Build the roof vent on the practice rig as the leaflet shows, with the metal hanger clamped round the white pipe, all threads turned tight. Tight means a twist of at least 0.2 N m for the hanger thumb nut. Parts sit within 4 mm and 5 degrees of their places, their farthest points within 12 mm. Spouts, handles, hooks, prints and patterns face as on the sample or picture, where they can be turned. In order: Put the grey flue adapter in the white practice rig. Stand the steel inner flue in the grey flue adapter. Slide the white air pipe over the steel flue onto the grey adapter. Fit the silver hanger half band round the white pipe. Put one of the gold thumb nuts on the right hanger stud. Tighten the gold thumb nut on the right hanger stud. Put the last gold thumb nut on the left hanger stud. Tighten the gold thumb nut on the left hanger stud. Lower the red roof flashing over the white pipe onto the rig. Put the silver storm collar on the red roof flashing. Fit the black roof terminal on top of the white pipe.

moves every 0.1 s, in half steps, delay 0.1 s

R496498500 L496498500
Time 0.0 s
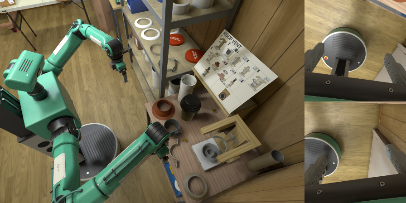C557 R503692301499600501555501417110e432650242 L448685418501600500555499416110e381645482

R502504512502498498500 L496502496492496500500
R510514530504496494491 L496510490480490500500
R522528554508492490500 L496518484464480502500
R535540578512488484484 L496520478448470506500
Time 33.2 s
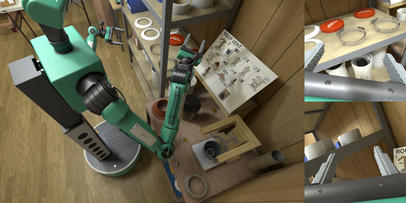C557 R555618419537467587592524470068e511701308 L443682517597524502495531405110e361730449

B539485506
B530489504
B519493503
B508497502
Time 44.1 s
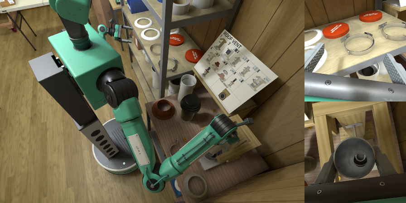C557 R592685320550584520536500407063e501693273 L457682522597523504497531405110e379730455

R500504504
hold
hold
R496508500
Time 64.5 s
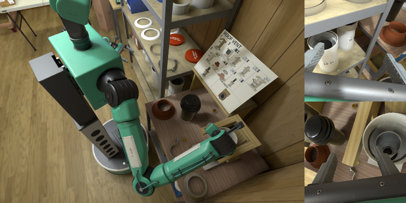C557 R573684327523577559571528436068e490694269 L453714493585545472467503406110e365729437

R380534565530506534500 L481568408488518522500e466486452
R388548569528504536500 L479564406488518522500e468484452
R398562573526504538500 L479560404488518520500e468482452
R406568577524504538500 L477558402490518520500e470480454
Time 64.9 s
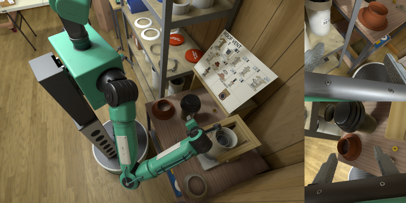C557 R549691340508567573557557441068e473705276 L450729473573553457456488411110e358726426

R415572581524502538500 L477554404490518520500e472480458
R419574583522502536500 L479546412492516518500e474480462
R421572585518502534500 L484534432494512516500e480484472
R421568585514502534500 L488522454496508510500e488490482
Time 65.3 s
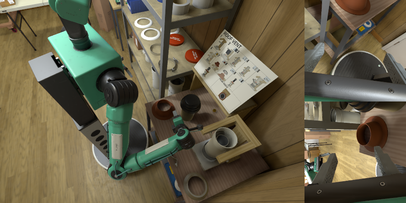C557 R531707357493554584537579451068e455713287 L446740454559559445448476418110e352721417

R419562587510502532500 L492512478498504506500
R417556587508502530500
R419546581504502526500
R424538572502502522500
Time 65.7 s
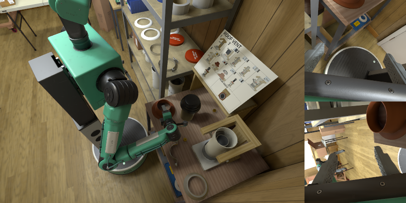C557 R513720375483545588517589457068e439717298 L445742449555561443447473420110e350720414

R442526554500502516500
R462516534500502510500e466498526
R482508516
R494502506500500502500
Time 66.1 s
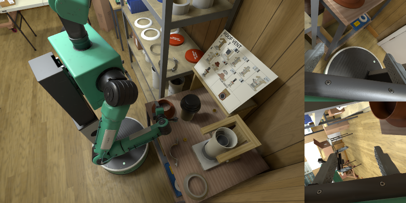C557 R503725386480543588507590458068e429716304 L445742449555561443447473420110e350720414

hold
hold
R500500498
hold
R500502500 L500502500
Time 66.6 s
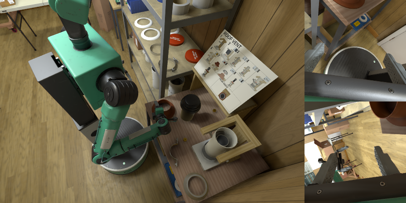C557 R502725386480543588506590458068e428716305 L445742449555561443447473420110e350720414

hold
hold
hold
B500500498
B499500494
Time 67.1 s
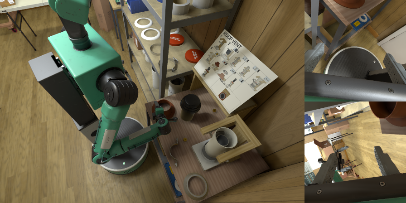C557 R502725386480543588506590458068e428716305 L445742449555561443447473420110e350720415

B499499487
L500498500 B498499480
R500500498 B498499472
B497499465
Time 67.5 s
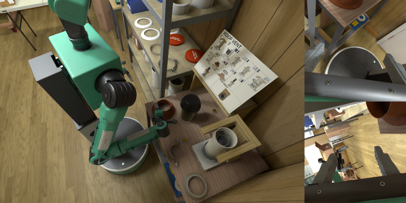C557 R502725381484543589504590457068e425716304 L448742447553561441443473422110e351720416

B496498459
B495498453
B495498447
B494498441
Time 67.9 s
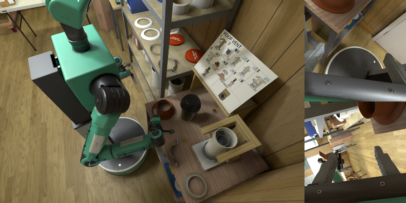C557 R501725370493543590500590457068e415716302 L454742442546561435435473429110e355720422

B494497436
B494497431
B493497427
B492497424
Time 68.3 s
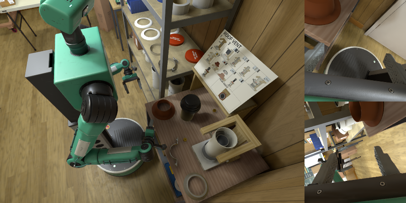C557 R495725349513543589491590458068e399716301 L464742429531561427422473444110e362720430

B492497421
B492497418
B492497416
B492497415
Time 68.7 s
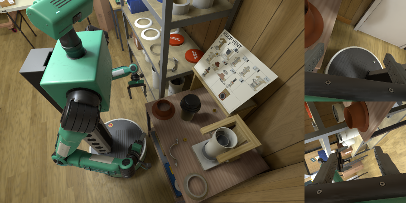C557 R483725328533543584481590462068e378716303 L472742413513561422411473464110e372720437

B492496414
B492496414
B492497414
B492497415
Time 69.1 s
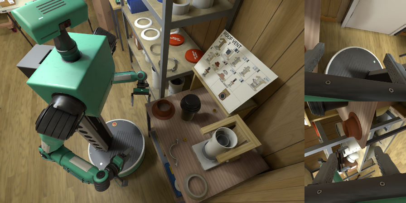C557 R465725308554543573472590468068e357716311 L476742394493561421404473488110e386720443

B492497417
B492497420
B492497423
B493497426
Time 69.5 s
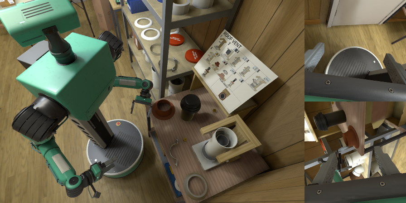C557 R443725295570543558465590475068e340716324 L475742375474561425404473512110e400720444

B493497430
B494497434
B494497439
B495498444
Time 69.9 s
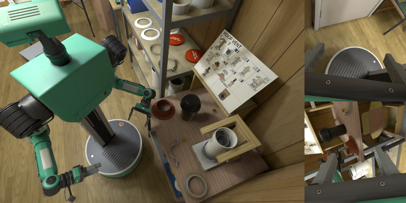C557 R423725288580543542461590483068e328716338 L470742360459561432409473531110e411720443

B495498451
B496498457
B497498463
L500500500 B497499469
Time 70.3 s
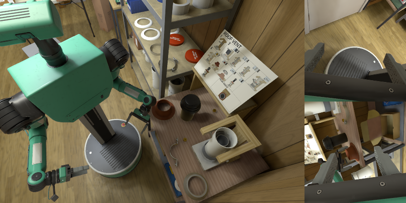C557 R409725286585543531459590489068e321716349 L466742351450561439414473543110e419720441

B498499477
B498500484
B499500491
hold
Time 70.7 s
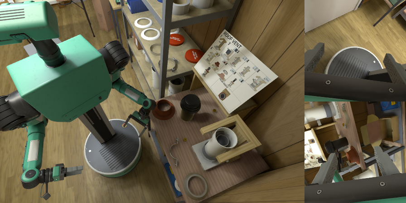C557 R402725286587543525458590491068e318716355 L463742347446561442417473549110e423720439

hold
hold
L512508494500504488500
L528518488500506474500
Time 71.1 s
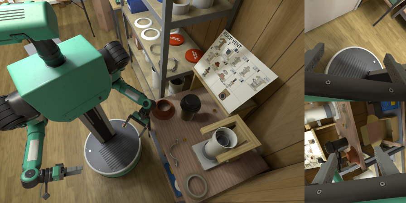C557 R402725286587543525458590491068e318716356 L463742346446561442417474549110e423720439

L546526480500512456500
L558532474502516442500
L566534472506520434500e552514498
L568534472508522430500e552512496
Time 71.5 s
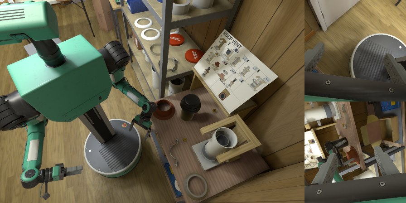C557 R402725286587543525458590491068e318716356 L474748342465578447418502557110e432722440

L568530474510524430500e554510496
L568526476514524430500e554508496
L568522478518526430500e554508492
L566520478520526432500e552506490
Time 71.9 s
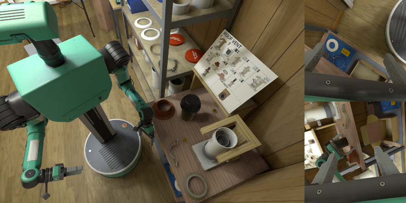C557 R402725286587543525458590491068e318716356 L488755336501591459440534572110e443724439

L564518480522526434500e552506486
L564516482526526434500e550506482
L564514482530524434500
L562512480532522436500
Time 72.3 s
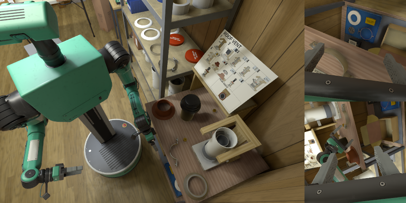C557 R402725286587543525458590491068e318716356 L502759332538588471474540588110e454726436

L560512480534522436500
L560510482536520438500
L554510484536516444500
L548508488534514450500
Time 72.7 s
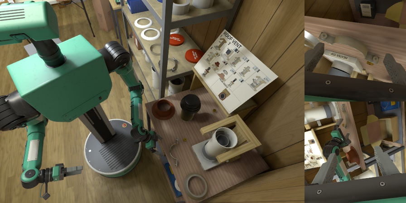C557 R402725286587543525458590491068e318716356 L514761328568571482501523597110e465727429

L534504492526510464500
L522502494518506476500
L510500496
L502500500502500496500
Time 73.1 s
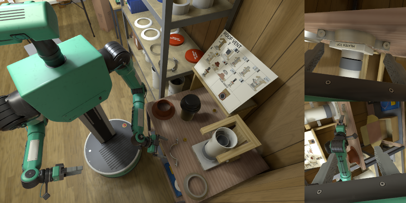C557 R403726285587543525458590491068e318716356 L522763325585551489512500599110e471728424

hold
L498498502
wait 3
L498498502
hold
hold
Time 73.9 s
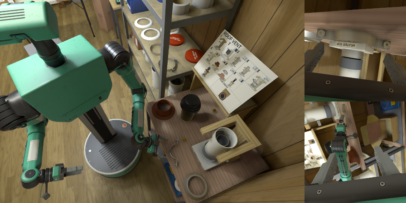C557 R402726285587543525458590491068e318716356 L522763325585551490512500599110e471728423

hold
L516508498
L534518496
L548526494
L552530494
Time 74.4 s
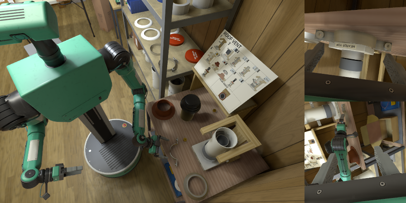C557 R402725286587543525458590491068e318716356 L525764325585551490512500599110e473728423

L546528496
L538520498
L528516500
L520510498
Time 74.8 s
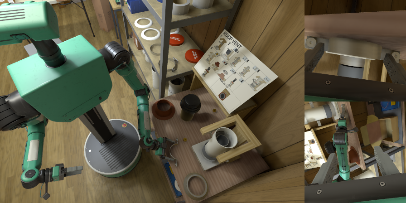C557 R403726285587543525458590491068e318716356 L535770324585551490512500599110e477727420

L510504500
hold
hold
L498498502500500500484
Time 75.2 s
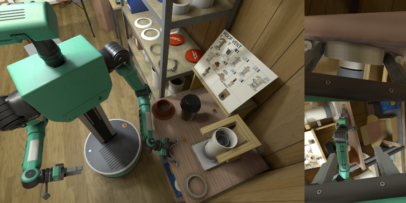C557 R403726285587543525458590492068e318716356 L538772323585551490512500599110e478727419

hold
hold
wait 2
L500494500
L500488500
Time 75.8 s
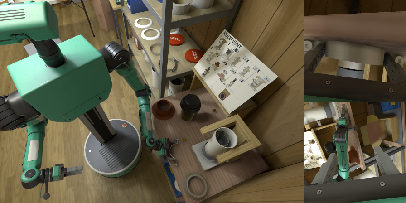C557 R403726285587543525458590491068e318716356 L538772323585551490512500599107e478727419

L500480500
L498476502
L498474502
L498478502
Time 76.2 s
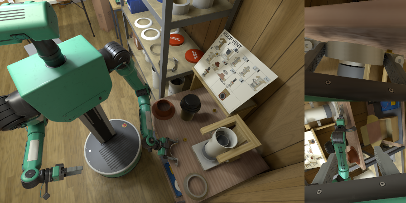C557 R403726285587543525458590492068e318716356 L538768323585551490512500599107e479727420

L498486500
hold
hold
hold
L512484496500496502500
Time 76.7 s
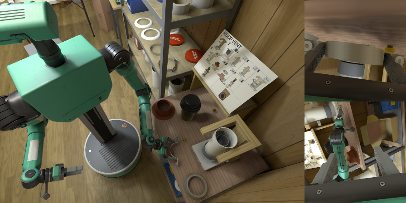C557 R403726285587543525458590492068e318716356 L538766323585551490512500599107e479726420

L526466490500490502500
L540446484500484504500
L552434480500480504500
L560424476498478502500
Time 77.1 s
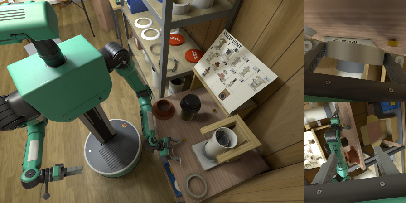C557 R403725286587543525458590491068e318716356 L543760321585553495505500600107e481727415

L562422476498476502500
L562420478500474502500
L562420478500474500500
L566422480500474498500
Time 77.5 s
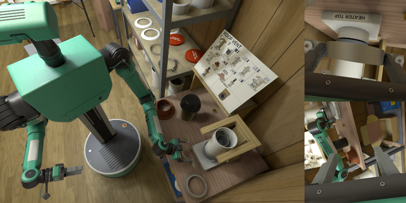C557 R403726285587543525458590491068e318716356 L556744316583555510488501599107e487725400

L570426484502472496500
L572442496502474494500
L568458506500480494500
L556478514500488496500
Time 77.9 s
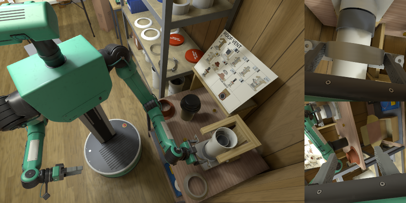C557 R403726285587543525458590492068e318716356 L571730313581553527468500595107e496720384

L540490514
L520498510500500500500
hold
hold
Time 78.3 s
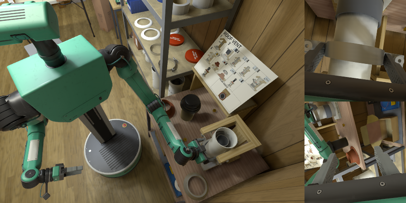C557 R403725286587543525458590491068e318716356 L580727315580552531463501593107e500717382

hold
hold
L510498506
L518496508498500502500
L520496508
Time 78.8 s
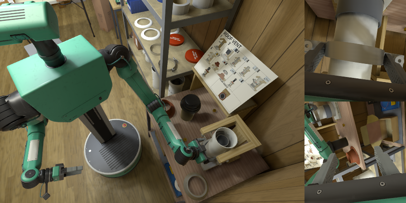C557 R402726285587543525458590492068e318716356 L581727315580552531463501593107e501717382

L514498506
L510498506
L510496506
L506496504500502500500
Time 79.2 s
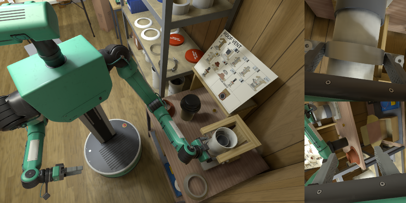C557 R403725285587543525458590491068e318716356 L585727317579553531463501593107e502716382

L502498502
hold
hold
L506498504
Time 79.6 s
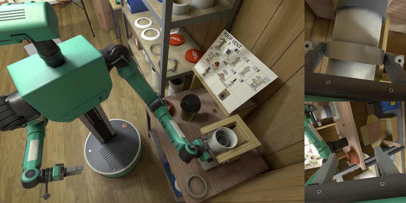C557 R403725286587543525458590491068e318716356 L586727317579553530464501593107e503716383

L514498508
L520498510
L520498510
L516498508
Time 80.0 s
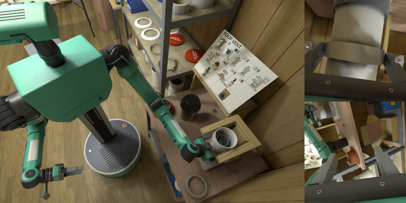C557 R403725286587543525458590491068e318716356 L589727318579553530464501593107e504715383

L510498506
hold
hold
hold
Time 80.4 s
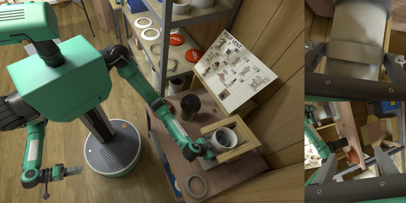C557 R402726285587543525458590492068e318716356 L591727319579553530464501593107e505715384

L500498502
hold
hold
hold
L498498502
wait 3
L500498502500500500510
hold
hold
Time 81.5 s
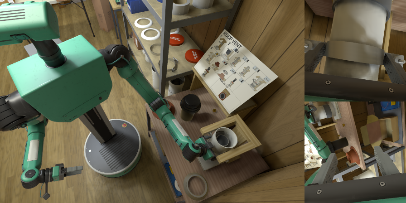C557 R403725286587543525458590491068e318716356 L591727319579553530464501593110e505715384

L488498496
L472496490
L452494482
L438492478
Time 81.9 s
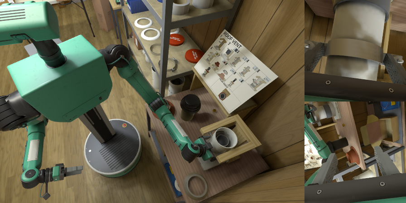C557 R403725286587543525458590491068e318716356 L588727318579553530464501593110e504715383

L438498480490498498500
L444506488476492498489
L450522500458484498500
L450536510442478498481
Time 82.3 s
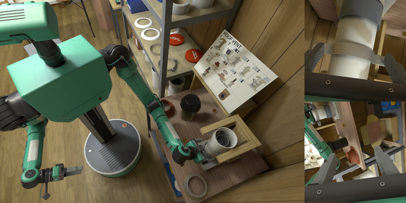C557 R402726285587543525458590492068e318716356 L576727314579555528462508592104e497719382

L452550520434474502500
L456556528432472506487
L464558536434470512500
L470558542436468518487
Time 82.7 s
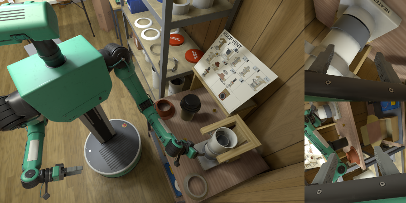C557 R402725286587543525458590491068e318716356 L566737317574565514446546571072e482726388

L476556546440466524500
L482554550444464530487
L484550550448462536500e444508500
L484546550454460542500
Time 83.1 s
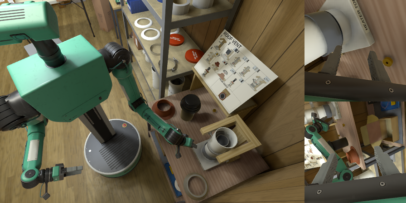C557 R402725286587543525458590491068e318716356 L561749326561579498424558530046e468730395

L486544550462458546500
L488540550468458550500
L488536546474460550500
L490534540482462548500
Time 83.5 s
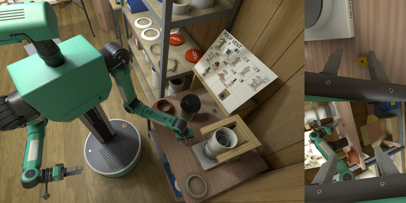C557 R402726285587543525458590491068e318716356 L558759337534593486406533488046e461730391

L492526530488470540500
L494516522494480528500
L496508514498488516500
hold
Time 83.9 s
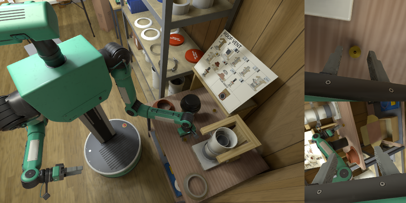C557 R403726285587543525458590491068e318716356 L556765343510598481406503465046e465729385

hold
L500500500
L500516500
L498534498
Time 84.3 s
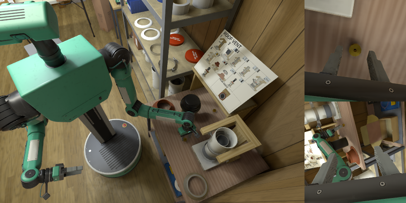C557 R402725286587543525458590491068e318716356 L556766344507598481407500463046e466729385

L498538498
L498530500e494500496
L498516502
hold
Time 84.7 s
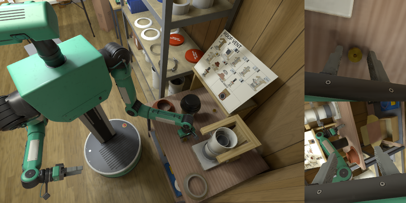C557 R403725286587543525458590491068e318716356 L556773344507598481407500463046e465729385

hold
L498498502500500500460
L500498502500500500460
L500498500500500500460
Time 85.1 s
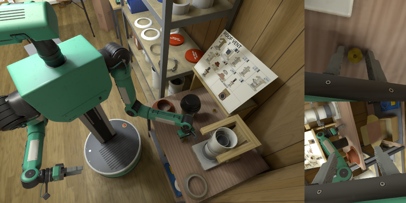C557 R403725286587543525458590491068e318716356 L556774344507598481407500463029e464729385

hold
hold
L498492502
L498486502
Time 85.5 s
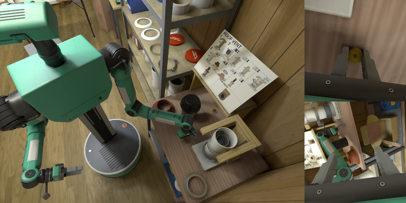C557 R403726285587543525458590491068e318716356 L556774344507598481407500463024e465729385

L498480502
L500478500
L500476500
L500478502
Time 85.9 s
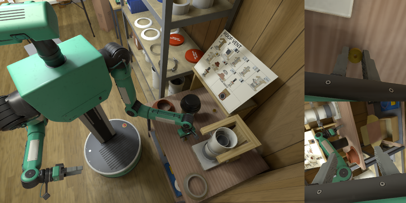C557 R403725286587543525458590491068e318716356 L556770344507598481407500463024e465729385

L500486502
hold
hold
L504488490506504488500
